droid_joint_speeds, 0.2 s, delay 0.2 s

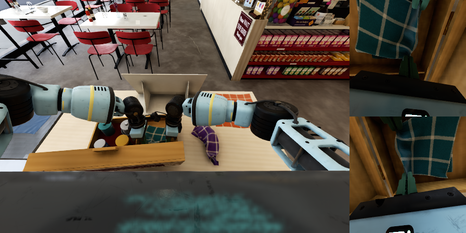R joints 81 10 -95 78 89 -71 -25, 405 33 54, -22 20 -95, 98 5 -22, 3. L joints 98 30 -120 96 -82 61 151, 401 150 53, -20 -6 -98, -98 1 20, 2. Torso joints 504. Base. Head 0 52. Camera 107 0 623, 62 0 -78, 0 -100 0

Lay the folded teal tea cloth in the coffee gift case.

[-0.05, 0.00, -0.01, 0.01, -0.01, 0.02, 0.00, 1.00, -0.05, -0.01, -0.01, -0.02, 0.00, -0.01, -0.01, 0.98, 0.000, 0.000, 0.000, 0.00, 0.00, 0.00]
